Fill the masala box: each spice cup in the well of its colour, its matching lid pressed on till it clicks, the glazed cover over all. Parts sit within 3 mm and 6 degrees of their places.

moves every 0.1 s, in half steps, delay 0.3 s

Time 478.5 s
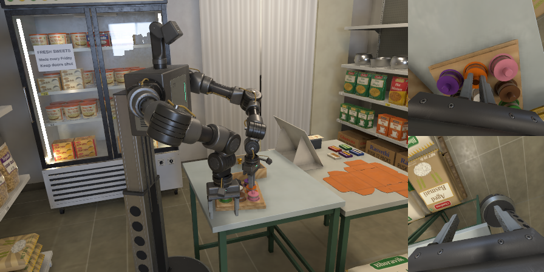C518 R509654484500600500401500487080e472554446 L550681587500600500451500413015e556582640

hold
L502498502
L500482504
L499462510
L497454534
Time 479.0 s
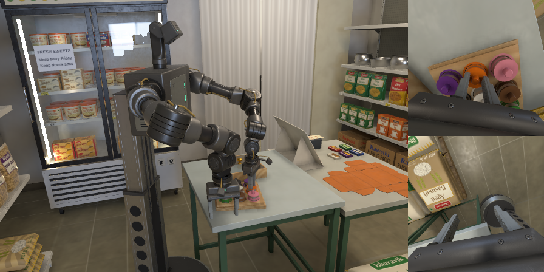C518 R509654484500600500401500487080e472554446 L549681587500600500451500413028e556582640

L494456565502500500518
L490462591e519466583
L489470603
L490474609
L488476612
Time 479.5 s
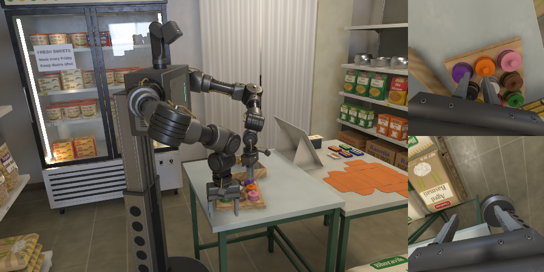C518 R509654484500600500401500487080e472554446 L548671599501600500451501413043e560575652

L488480612
L488484612
L488488612
L488492612e468484615
L488496612e460484614
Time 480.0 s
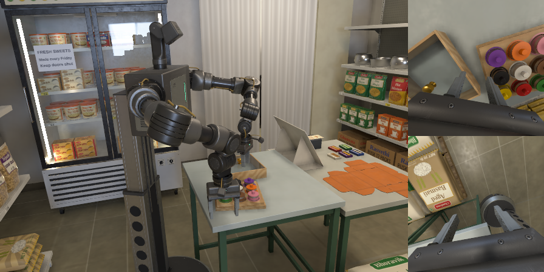C518 R509654484500600500401500487080e472554446 L546665628501600500451501413046e560570680

L490498611e452482613
L488500612
L489504607
L488512593
L492520573
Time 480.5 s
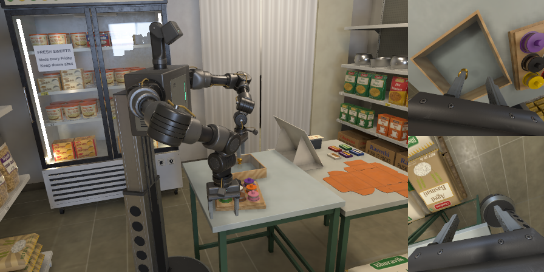C518 R509654484500600500401500487080e472554446 L543664656500600500451501413046e548566710

L496524541
L498526518
L500516504
hold
hold
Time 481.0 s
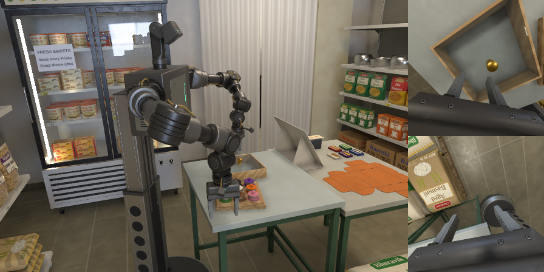C518 R509653484500600500401500487080e472554446 L541668672500600500450500413046e537567724

L500500500
hold
L501498492
L504494476
L504492459498500500500
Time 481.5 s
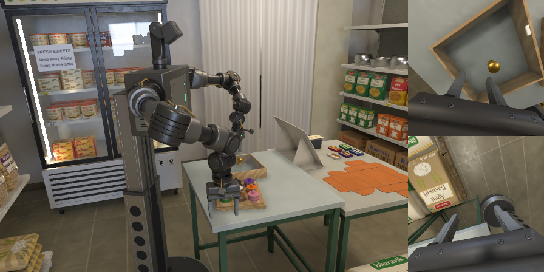C518 R509653484500600500401500487080e472554446 L541669672500600501451501413046e537567724

L506494449
L504500453
L505506465e527504463
L502508482
hold
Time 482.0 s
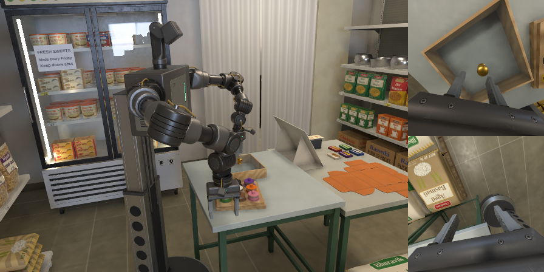C518 R509654484500600500401500487080e472554446 L542668663500600500451500413046e543569716

L500502500
hold
hold
L500520502
L498538502
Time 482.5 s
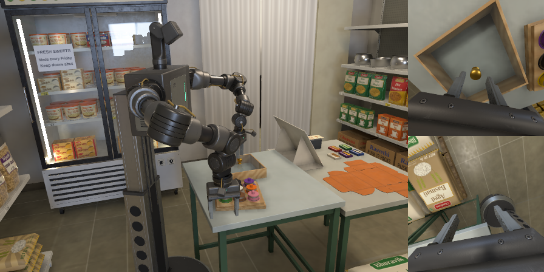C518 R509654484500600500401500487080e472554446 L543669660500600500451500413046e545569713

L498544502
L500538502
L500530500
L500522500
L500512500
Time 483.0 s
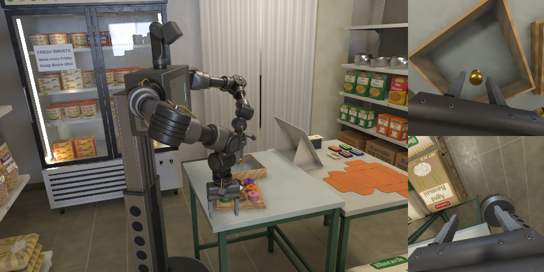C518 R509654484500600500401500487080e472554446 L543677661500600500451500413046e545574713

hold
hold
L500500500500500500460
L500500500500500500460
L500500500500500500460
L500500500500500500468
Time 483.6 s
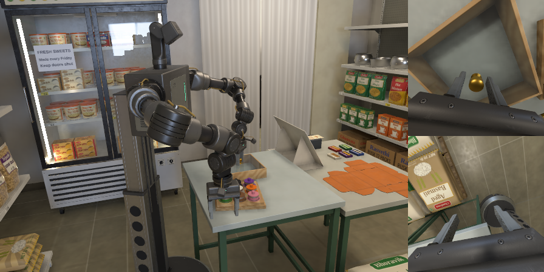C518 R509654484500600500401500487080e472554446 L543680661500600500451500413046e544576712

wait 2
L500496500
L500480500
L500458498
L497434488
L496418478500502500500
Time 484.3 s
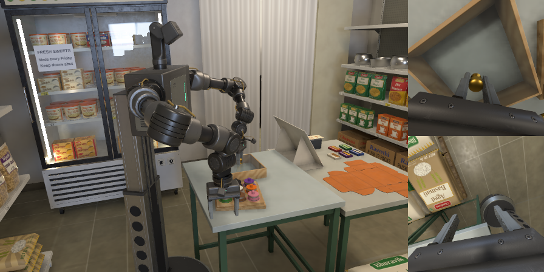C518 R509654484500600500401500487080e472554446 L543679661500600500451500413027e544575712

L494420456500506500500e531456463
L492436436500508500500e544460436
L489460419502508500500e553480413
L488478411500508502500e545498402
L488490405500508502500e541508396
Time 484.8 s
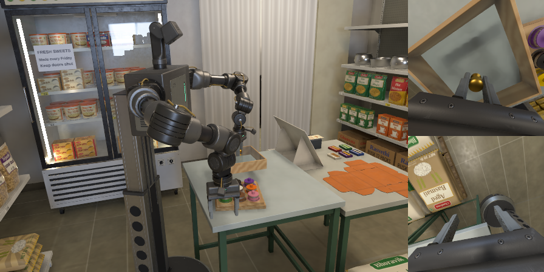C518 R509653485500600500401500487080e472554446 L541662653500600500448500414027e550565707

L486494407500508500500e535506393
L486494407500510498500e532492389
L486494407498510500500e524480385
L486492407498510500500e516482390
L486488407498508500500e509486397
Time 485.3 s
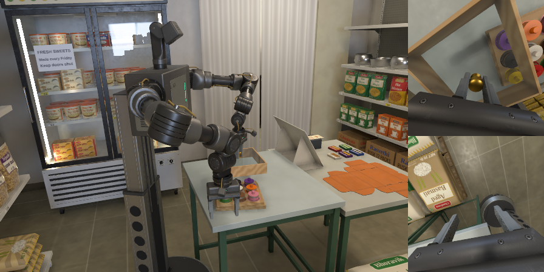C518 R509654484500600500401500487080e472554446 L538659629500600501442500418027e560566679

L488488407500508500500
L488492409500508500500
L486494409498510500500
L486498411498510498500
L487508423
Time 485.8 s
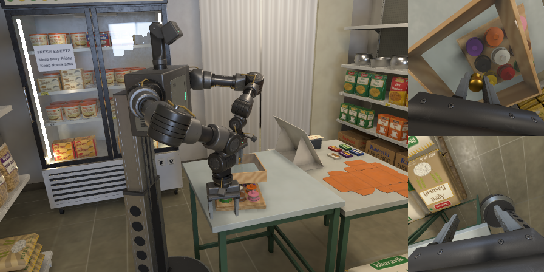C518 R509654484500600500401500487080e472554446 L535658605500600501436500423027e562563652

L491518441500504500500
L495522466
L499520488
L500512500
L500504502
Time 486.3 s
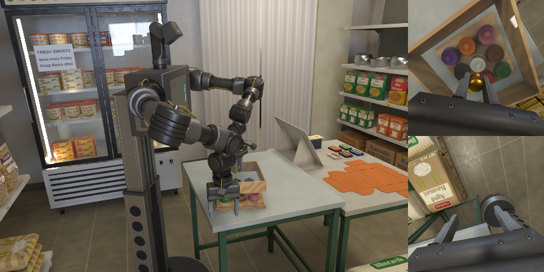C518 R509654484500600500401500487080e472554446 L532661588500600500432500427027e559566635

hold
hold
hold
hold
hold
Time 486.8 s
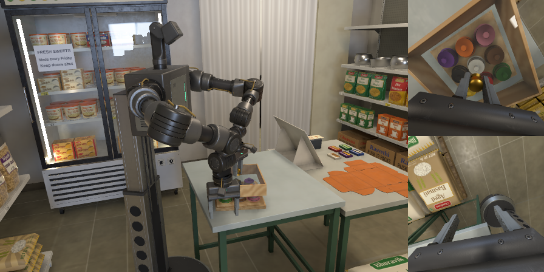C518 R509654484500600500401500487080e472554446 L532663588500600500432500426027e559568635

L498496502
hold
hold
hold
L498516500
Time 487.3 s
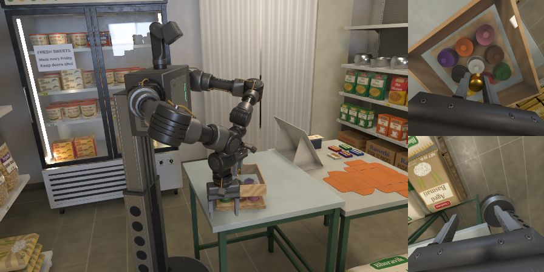C518 R509654484500600500401500487080e472554446 L532663588500600500432500427027e559568635

L498534502500502500500
L498540502
L500536502
L498530500
L498524500
L500516502
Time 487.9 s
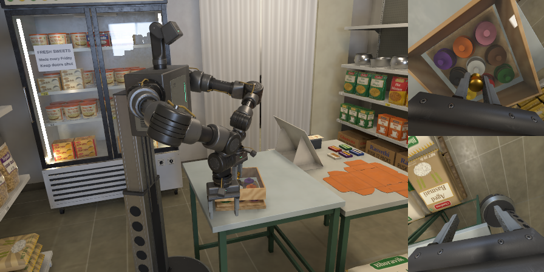C518 R509654484500600500401500487080e472554446 L532670588500600500431500427027e558574635

L498514502
L500510502
L500508500500500500520
hold
hold
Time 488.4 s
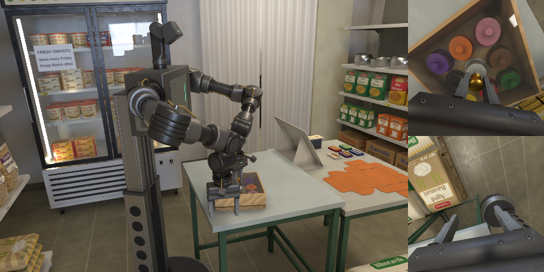C518 R509654484500600500401500487080e472554446 L532676588500600500432500427027e556578635

hold
hold
hold
L502500504
L502482504
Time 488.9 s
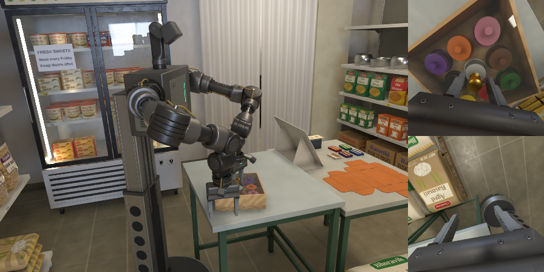C518 R509654484500600500401500487080e472554446 L531676587500600500432500427047e556578635

L500460504e508464497
L503440514e515448511
L509432531500500500532
L518438563
L526452588
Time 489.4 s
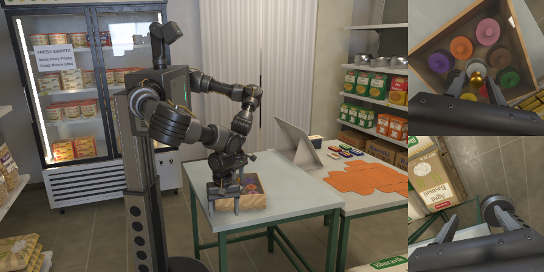C518 R509654484500600500401500487080e472554446 L532671588500600500432500427047e558572636

L529466604
L532470608
L532476608
L531480606
L529486606e484476614
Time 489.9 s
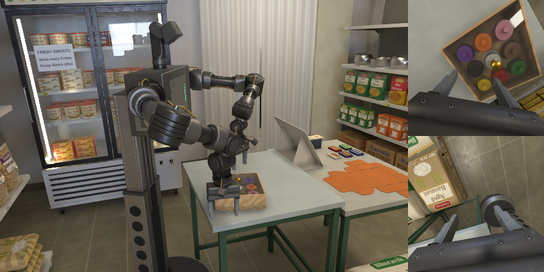C518 R509654484500600500401500487080e472554446 L538658607500600499432500427079e563561659

L529490602
L523496580
L515500557
L508500527
hold
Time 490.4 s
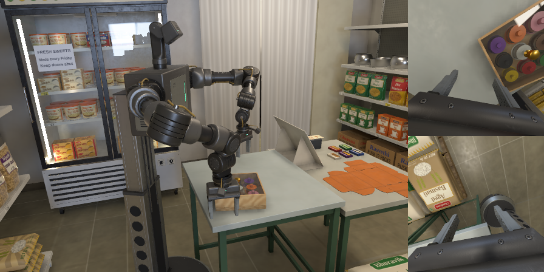C518 R509654484500600500401500487080e472554446 L545653634500600500432500427079e559556688

hold
hold
L500500502
hold
hold
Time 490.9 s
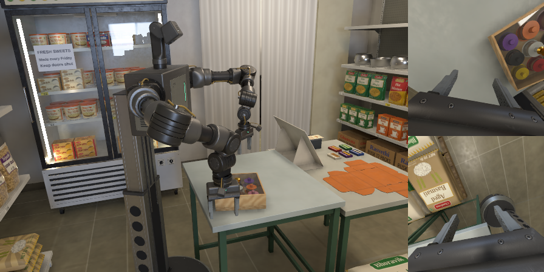C518 R509654484500600500401500487080e472554446 L547653639500600500432500427079e558556692

hold
hold
hold
hold
hold
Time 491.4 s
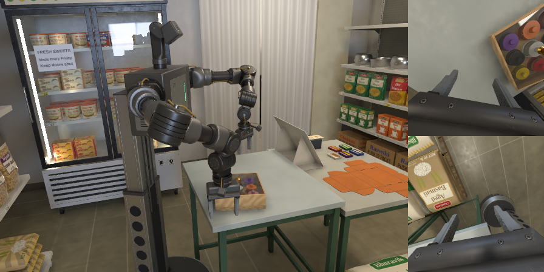C518 R509654484500600500401500487080e472554446 L547654639500600500432500427079e558556692

hold
hold
hold
hold
hold
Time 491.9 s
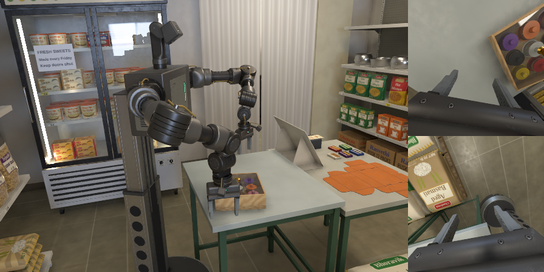C518 R509654484500600500401500487080e472554446 L547654639500600500432500427079e558556692

hold
hold
hold
hold
hold
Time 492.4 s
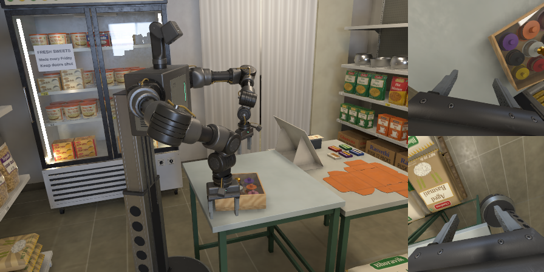C518 R509654484500600500401500487080e472554446 L547654639500600500432500427079e558556692

done
